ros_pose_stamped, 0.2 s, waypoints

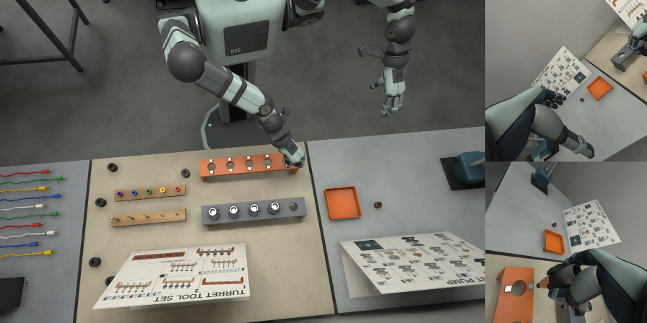R 500 74 193, 0 0 -100, 78 63 0, 39, tips 12 14 104, 20 66 106, 5 65 105, -8 36 46. L 429 346 354, 0 0 -100, -100 0 0, 81, tips 13 10 103, 18 -89 104, 3 -89 105, -11 -90 102. Base. Camera 785 -162 1087, -33 7 -94, 23 97 0
right_pose: {position: {x: 0.5005, y: 0.0744, z: 0.1931}, orientation: {x: -0.431, y: -0.902, z: 0.000, w: 0.001}}
right_gripper: {position: 0.0386}
right_thumb: {thumb_x: 0.0125, thumb_y: 0.0144, thumb_z: 0.1045}
right_index: {index_x: 0.0197, index_y: 0.0662, index_z: 0.1056}
right_middle: {middle_x: 0.0046, middle_y: 0.0650, middle_z: 0.1053}
right_ring: {ring_x: -0.0084, ring_y: 0.0357, ring_z: 0.0464}
left_pose: {position: {x: 0.4289, y: 0.3462, z: 0.3545}, orientation: {x: 0.707, y: -0.707, z: 0.000, w: 0.001}}
left_gripper: {position: 0.0806}
left_thumb: {thumb_x: 0.0126, thumb_y: 0.0103, thumb_z: 0.1033}
left_index: {index_x: 0.0177, index_y: -0.0890, index_z: 0.1043}
left_middle: {middle_x: 0.0034, middle_y: -0.0895, middle_z: 0.1053}
left_ring: {ring_x: -0.0105, ring_y: -0.0901, ring_z: 0.1021}
base: {forward: 0.0000, left: 0.0000, turn_left: 0.000}

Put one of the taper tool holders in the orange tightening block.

right_pose: {position: {x: 0.4718, y: 0.0788, z: 0.1703}, orientation: {x: -0.431, y: -0.903, z: 0.002, w: 0.003}}
right_gripper: {position: 0.0241}
right_thumb: {thumb_x: 0.0149, thumb_y: 0.0411, thumb_z: 0.0966}
right_index: {index_x: 0.0191, index_y: 0.0532, index_z: 0.1035}
right_middle: {middle_x: 0.0044, middle_y: 0.0523, middle_z: 0.1022}
right_ring: {ring_x: -0.0084, ring_y: 0.0353, ring_z: 0.0468}
left_pose: {position: {x: 0.4294, y: 0.3464, z: 0.3541}, orientation: {x: 0.707, y: -0.707, z: 0.000, w: 0.001}}
base: {forward: 0.0000, left: -0.0002, turn_left: 0.000}
